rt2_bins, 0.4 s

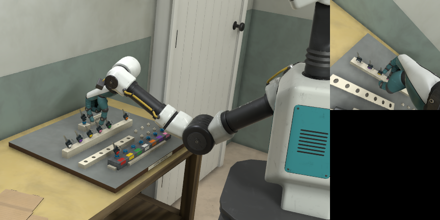R 647 -321 131, -1 0 -100, 95 -30 -1, 12, tips 15 27 124, 15 66 125, 6 43 74, -10 40 66, -21 39 59. Base. Camera 79 1024 773, 23 -90 -38, -96 -28 9

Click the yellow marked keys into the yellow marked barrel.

0 149 114 105 128 128 131 222 128 128 128 128 128 128 128 128 128 128 128 128 128 128 128 128 128 128
